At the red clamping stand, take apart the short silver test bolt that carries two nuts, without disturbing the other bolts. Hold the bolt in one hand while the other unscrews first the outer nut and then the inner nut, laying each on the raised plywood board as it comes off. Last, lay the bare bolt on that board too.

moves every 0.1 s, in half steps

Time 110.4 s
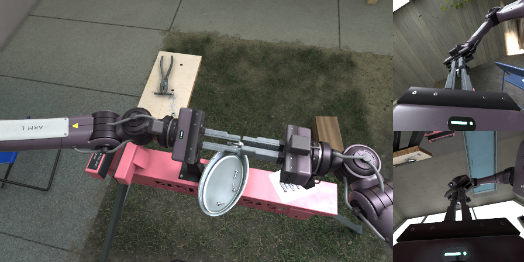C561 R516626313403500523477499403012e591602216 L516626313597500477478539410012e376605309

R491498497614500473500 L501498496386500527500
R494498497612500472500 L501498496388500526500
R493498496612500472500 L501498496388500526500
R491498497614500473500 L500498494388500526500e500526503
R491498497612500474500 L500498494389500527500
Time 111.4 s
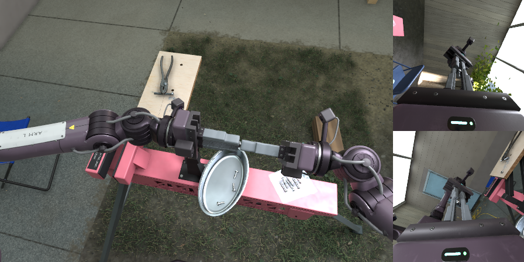C561 R516626313403500523512587548012e586587226 L515626314597500477503401513012e373619308

R493498499614500473500e483476536 L501498496388502526500
R493498499614498473500 L501498496388500526500e506524500
R493498499614498473500 L501498496388500526500
R493498499612500474500 L501498496388502526500
R493498496612500474500e492494520 L501498496386502527500
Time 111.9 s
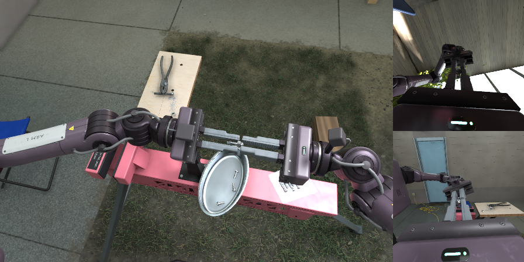C561 R516626313403500523523483596012e582581233 L515626314597500477523479595012e373627307

R493498496612500472500e497498509 L500498494389500527500
R493498496612500472500e497500509 L501498496389500527500
R494498497614498473500e500504508 L498498496386500527500
R493498499614498473500 L497498500388500526500
R493500499611500473500e495498514 L497500500388500526500e507526496
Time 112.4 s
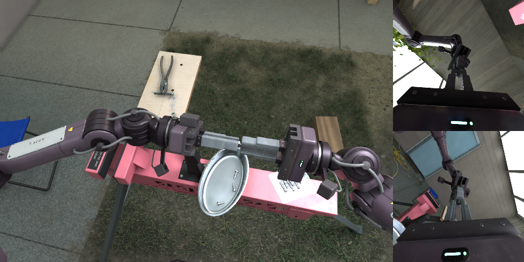C561 R516626313403500523507404528012e581580234 L515626313597500477514578561012e374635305

R494500497604500475500e497502506 L496500499395500524513
R496498496565500484500 L497498497435500516500
R497498497522500494500 L499498499479500505500
hold
L499498499
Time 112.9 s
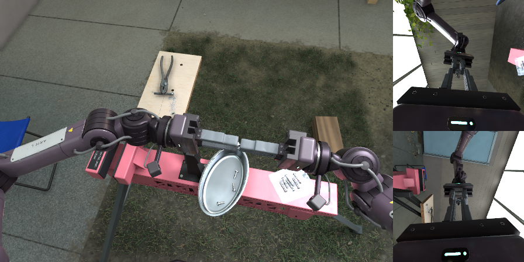C561 R516626313403500523495403478012e580579235 L515626313597500477504599515025e375638305

R497498497
R497498497492500503500 L497498497508500497500
R497498497454500511500 L497498497546500489500
R497498497411500521500 L500498497589500479500
R497498497393500525500 L500498497607500475500e496470507
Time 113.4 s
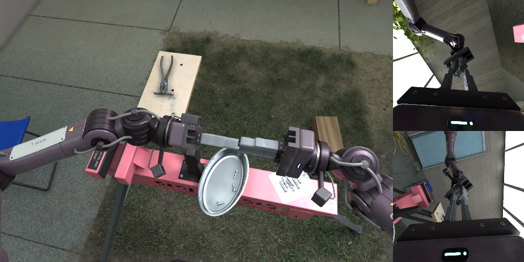C561 R516626313403500523506403524012e582582232 L515626313597500477514581557025e374636305

R500498497390500526500 L497500497610500474500
R499498499390500526500 L496498499611500473500
R497498497390500526500 L496498499611500473500e497474506
R497498497390500526500 L497498497611500473500
R497498497390502526500 L497498497611500473500
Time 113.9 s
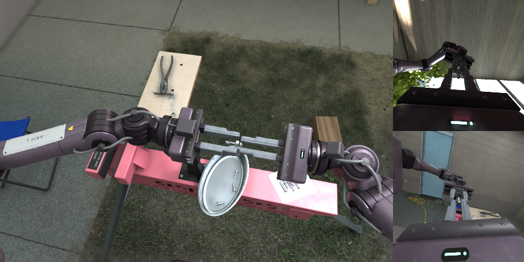C561 R516626313403500523522477595012e587589226 L515626313597500476523486596025e373628307

R497498497390500526500 L499500499610500474500e500474506
R498498496390500526500e508522488 L499498499608500473500
R500500497389500524500 L497498500610500472500
R497498497390500526500 L496498499611498473500
R497498497390500526500 L497500497611498473500e502472504
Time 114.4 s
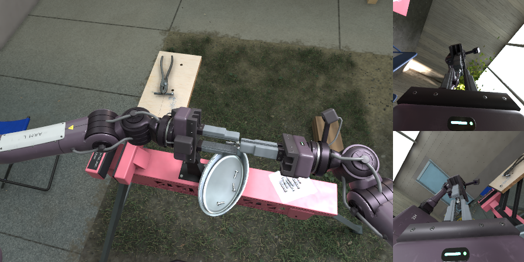C561 R516626313403500523515575564012e589596220 L515626313597500477508406533025e373622307

R497498497390500526500 L497500497611500473500
R497498497390500526500 L497498497611500473500
R497498497390500526500 L497498497610500474500e504472504
R497498497389500524500 L497498497610500474500
R497498497389500524500 L499498499611500473500
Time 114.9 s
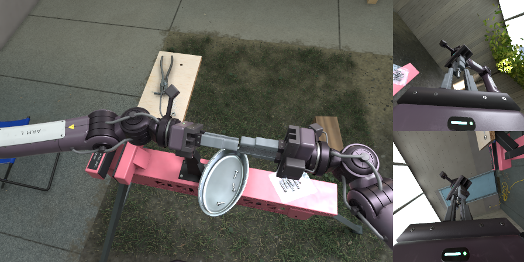C561 R516626313403500523492593465012e591602217 L515626313597500477484427434025e373614308

R497498497390500526500 L499500499610500472500e510474504
R498498496390500526500 L496500499608500473500
R498498496390500526500e500502503 L497498497611500473500
R497498497390500526500 L497498497611500473500
R496498499390500526500e499496507 L496498499611500473500
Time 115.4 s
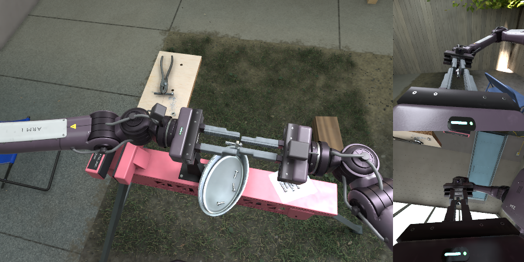C561 R516626313403500523477512403012e591605215 L515626313597500477477526406025e375607309

R497498497388500526500 L496498499611500473500
R497498497390500526500e500500506 L499498499610500474500
R497498497396500525500 L500500497604500475475
R497498497425500518500e499496507 L497498497576500481500e513480501
R498500496459500508500 L497498497541500489500
